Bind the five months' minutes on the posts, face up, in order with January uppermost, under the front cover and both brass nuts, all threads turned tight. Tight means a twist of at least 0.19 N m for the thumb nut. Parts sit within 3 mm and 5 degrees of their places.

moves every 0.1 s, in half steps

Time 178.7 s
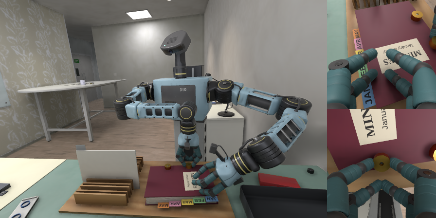C514 R523595397500600500405500531018t518483630i519517631m481505625r481495626e454541430 L526592361425561526533501594012t518514631i519486631m481486631r481513631e623546397

R519498485500668500500 Lr500502501
R516498480498668500500
R510498477498668500500 Lr500503501
R504498476498668500500
R500498476498668500500 Lm500496502
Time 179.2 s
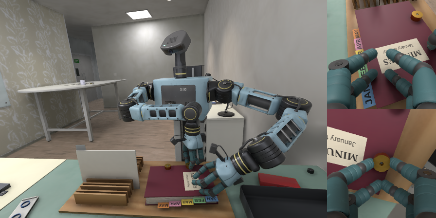C514 R526595393500600500475500597018t518483630i519517631m481505625r481495626e459543429 L526592361425561526533501594012t518514631i519486631m481486631r481513631e623546397

R494496477500670500500e512518502
R490496478500660500500t500523488i500464478m500478485r500522484
R490496486500620500500t500508497i500486495m500492496r500508496 Lr500503501
R493498493t500499500i500501500m500501500r500499500
Rt500497500i500503500m500503500r500497500 Lr500504501
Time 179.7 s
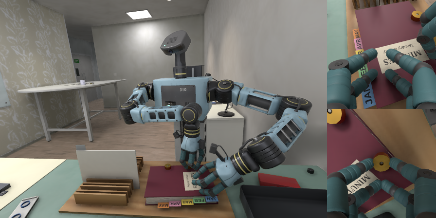C514 R525595389500600500571500570021t518482630i519519631m481506626r481494626e461546429 L526592361425561526533501594012t518514631i519486631m481486631r481513631e623546397

Rt500496500i500505500m500504500r500496500
hold
Ri500502500m500504501r500496501
Ri500501500m500508503r500491503
R500498502498492500500m500510504r500489504
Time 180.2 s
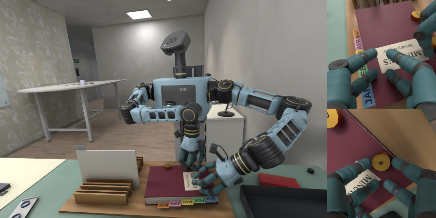C514 R525595389500600500574500567029t518478630i519523631m481512627r481488627e461546429 L526592361425561526533501594012t518514631i519486631m481486631r481514631e623546397

R503498507498454500500t501499501m500510504r500490504
R508496514500408500500r500493502
R509496520500370500500m500505501 Lm500495501r500502501
R508494524500352500500
R501496527500346500500
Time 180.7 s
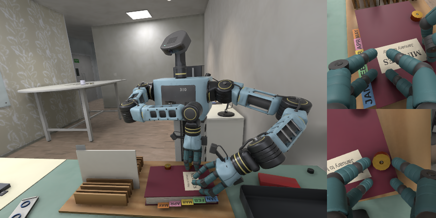C514 R527594391500600500527500596030t519477631i519523631m481522631r481478631e460544429 L526592361425561526533500594012t518514631i519486631m481486631r481514631e623546397

R497498526500342500500
R492500525500342500500
R488500522500342500500r500499501 Lr500503502
R482500521500342500500
R479498517500342500500e477496504 Lm500496502
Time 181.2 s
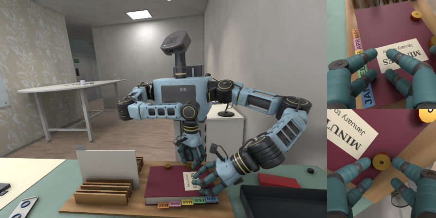C514 R526594395500600500437500578030t519477631i519523631m481523631r481477631e456541429 L526592361425561526533500594012t518514631i519486631m481485631r481514631e623546397

R476500512500340500500
R474500508500340500500 Lm500497502
R473500501500340502500
R474500497500342502500
R475500492500342502500 Lr500503501
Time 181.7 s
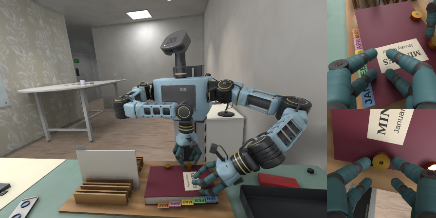C514 R521594397500600499404500473030t519477631i519523631m481523631r481476632e452540430 L526592361425561526533500594012t518514631i519486631m481486631r481514632e623546397

R480500486500342500500
R483500483500342500500 Lm500497501
R485500479500342500500
R490502478500340500500 Lr500503500
R496504479500348500500
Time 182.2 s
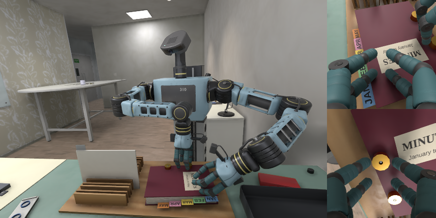C514 R517594393500600500476500403030t519477631i519523631m481523631r481476632e450537430 L526592361425561526533500594012t518514631i519486631m481486631r481514631e623546397

R499502484500388500500
R500500490500434500500
L499508504m500496501
R500500500
hold
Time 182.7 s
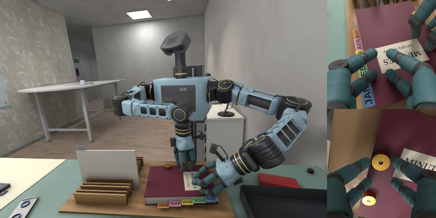C514 R517595391500600500525500403030t519477631i519523631m481523631r481476632e451537430 L526592361425561526533500594012t518514631i519486631m481486631r481515631e623546397

Lr500502501
Rt500507500i500494500m500495501r500507500
Rt500512500i500488500m500489501r500513500
Rt500508500m500489501r500509500
Rt500500499i500500499m500494500r500507499 Lr500502501
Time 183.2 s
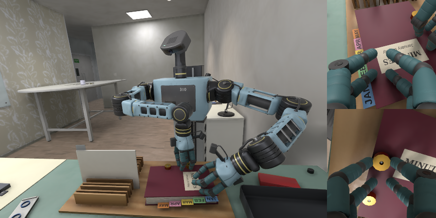C514 R517595391500600500525500403022t519481633i519520633m481515632r481485632e451536430 L526592361425561526533500594012t518514631i519486631m481486631r481514631e623546397

Rt500510496i500488495m500492496r500509496
Rt500522491i500471486m500477487r500525487
Rt500531484i500458474m500465475r500535475
Rt499536479i500452465m500465471r500535470
R500498502500508500500t499534480i500453466m500467473r500533472 Lm500497502
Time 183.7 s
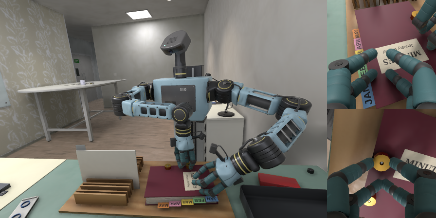C514 R517595391500600500525500403018t518483631i519518631m481505627r481496627e451537430 L526592361425561526533500594012t518514631i519486631m481486631r481514631e623546397

R499498508500548500500i500454466r500532473
R497498516500594500500t501533481
R500498520500632500500i500454467m500468474e493512503
R504498523500650500500e495518503 Lr500501501
R510498522500658500500e500516502
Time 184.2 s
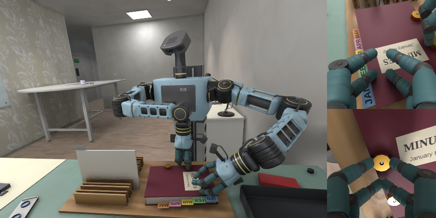C514 R518595394500600500459500409018t519483631i519518631m481505627r481496627e450538430 L526592361425561526533500594012t518514631i519486631m481486631r481514631e623546397

R515498521500660500500
R517498517500662500500
R520498512500662498500
R523498506500662498500
R524498502500662498500
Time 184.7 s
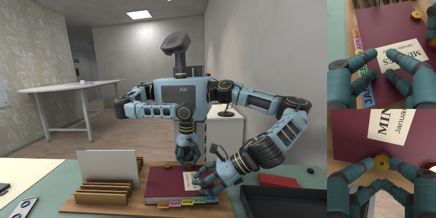C514 R522595397500600500400500493018t519483631i519518631m481505627r481496627e452540430 L526592361425561526533500594012t518514631i519486631m481486631r481514631e623546397

R523498496500662500500
R522498492500662500500 Lm500497501
R520498487500662500500e527514497
R515498482498662500500e525518498
R512498480498662500500
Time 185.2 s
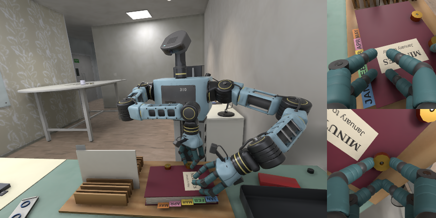C514 R526595395500600500446500584018t519483631i519518631m481505627r481496627e457542429 L526592361425561526533500594012t518514631i519486631m481486631r481514631e623546397

R506498479498662500500
R502498478500662500500
R496498477500662500500 Lr500501500
R492498478500662500500
R487498481500662500500 Lm500497501
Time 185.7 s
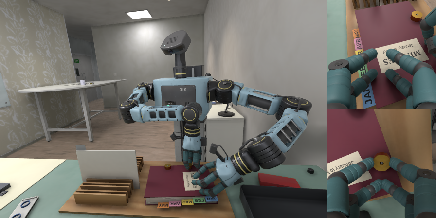C514 R526595390500600500549500587018t519483631i519518631m481505627r481496627e460545429 L526592361425561526533500594012t518514631i519486631m481486631r481514631e623546397

R482498485500662500500
R480498488500654500500t500526487i500463478m500474482r500526482
R485498493500614500500t500509497i500486495m500490495r500509495e497514504
R490498496t500499500i500501500m500501500r500499500e502512502
Rt500497500i500503500m500503500r500497500
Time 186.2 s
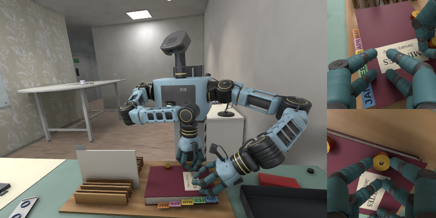C514 R523595388501600500596499527021t519481631i519519632m481507628r481495628e459547430 L526592361425561526533500594012t518514631i519486631m481486631r481514631e623546397

Rt500496500i500505500m500505500r500496500
Rt500494499i500507499m500511501r500487501
Ri500503499m500512502r500486502
Rt500499500m500511503r500488503
R500500502500492500500i500499500r500493502
